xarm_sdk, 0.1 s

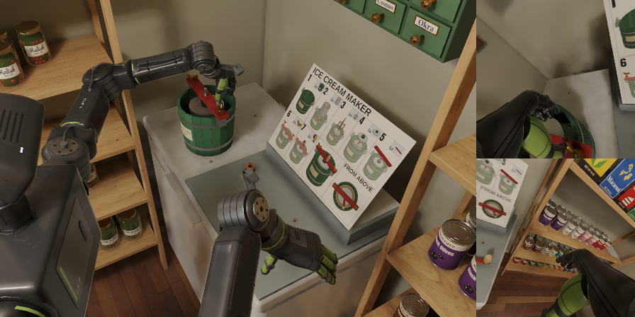R 523 -51 1147, 0 0 -100, 100 0 0, 96, tips 15 -12 123, 21 106 124, 4 106 125, -13 107 122, -28 104 102. L 416 629 1074, -1 -1 -100, -48 -88 1, 52, tips 11 -11 124, 21 -78 125, 4 -78 125, -13 -78 122, -27 -80 109. Base. Camera 384 -481 1852, 5 72 -69, 100 -7 0
right.set_servo_cartesian([522.9, -51.5, 1146.9, -179.8, 0.1, 90.0])
right.set_gripper_position(850)
right.move_thumb(14.9, -12.0, 123.1)
right.move_index(21.1, 105.6, 124.2)
right.move_middle(3.9, 106.3, 125.3)
right.move_ring(-12.5, 106.7, 121.6)
right.move_little(-28.2, 104.4, 102.2)
left.set_servo_cartesian([415.9, 629.4, 1074.2, 179.5, 0.3, -28.5])
left.set_gripper_position(458)
left.move_thumb(10.7, -11.2, 124.0)
left.move_index(21.1, -78.2, 124.8)
left.move_middle(3.9, -77.5, 124.8)
left.move_ring(-12.7, -78.3, 121.7)
left.move_little(-27.1, -80.1, 108.8)
base.move(0.0, 0.0, 0.0)

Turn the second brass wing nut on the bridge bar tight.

right.set_servo_cartesian([523.4, -51.6, 1146.7, -179.8, 0.1, 90.0])
left.set_servo_cartesian([435.0, 616.9, 1074.4, 180.1, 0.1, -30.2])
left.set_gripper_position(401)
left.move_thumb(13.4, -18.1, 124.0)
left.move_index(21.0, -78.1, 124.8)
left.move_middle(4.0, -77.3, 124.6)
left.move_ring(-12.8, -78.4, 121.7)
left.move_little(-27.0, -80.2, 108.7)
base.move(0.1, 0.2, 0.0)
